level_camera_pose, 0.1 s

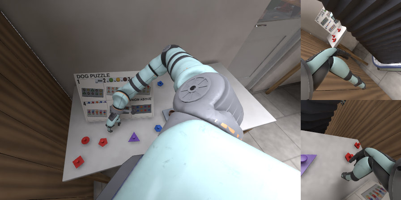R -177 644 289, 0 100 0, -68 0 -74, 23, tips 12 14 104, 13 64 105, 5 36 62. L -240 662 -310, 0 100 0, 5 0 -100, 81, tips 13 10 103, 18 -89 104, 3 -90 105. Base. Head -55 52. Camera 1477, 2 80 60, 100 -3 0
R456661322500600500432500426023t500500500i500500500m500500500 L440666173500600500505500400081t500500500i500500500m500500500 B500500500 E500500

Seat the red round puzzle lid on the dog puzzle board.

R443661318500600500432500426024
